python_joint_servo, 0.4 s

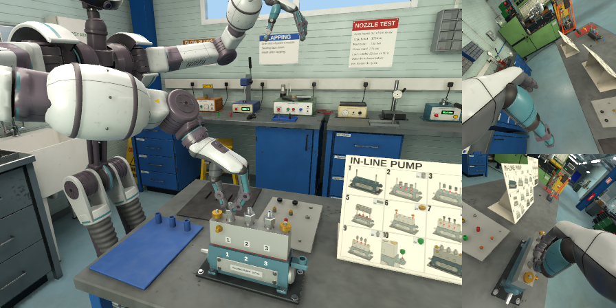R joints 98 62 -104 120 45 -62 73, 636 -251 211, 1 0 -100, 100 -2 1, 8, tips 21 44 153, 33 72 155, 9 72 154. L joints 105 61 -59 106 71 -105 52, 635 371 631, -1 0 -100, -96 -27 1, 119, tips 21 14 152, 30 -130 154, 6 -130 154. Torso joints 558. Base. Camera 873 -817 540, -36 88 -32, 93 37 -3
right.servo_j([1.710, 1.084, -1.821, 2.090, 0.786, -1.076, 1.282])
right.gripper.move(0.008)
right.move_thumb(0.021, 0.044, 0.153)
right.move_index(0.033, 0.072, 0.155)
right.move_middle(0.009, 0.072, 0.154)
left.servo_j([1.840, 1.067, -1.021, 1.853, 1.235, -1.830, 0.900])
left.gripper.move(0.119)
left.move_thumb(0.021, 0.014, 0.152)
left.move_index(0.030, -0.130, 0.154)
left.move_middle(0.006, -0.130, 0.154)
torso.move(0.558)
base.move(0.000, 0.000, 0.000)

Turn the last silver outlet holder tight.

right.servo_j([1.654, 0.889, -1.759, 2.033, 0.827, -1.662, 2.041])
right.gripper.move(0.011)
right.move_thumb(0.022, 0.046, 0.152)
right.move_middle(0.009, 0.082, 0.159)
left.servo_j([1.844, 1.063, -1.020, 1.852, 1.234, -1.832, 0.900])
